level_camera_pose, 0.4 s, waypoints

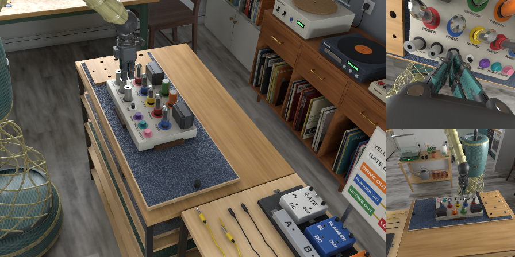R -184 917 1316, 0 100 1, 44 1 -90, 5. Base. Camera 1096, 6 67 74, 100 -8 0
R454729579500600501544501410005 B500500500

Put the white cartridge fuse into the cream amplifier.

R465736564501600501544500410000
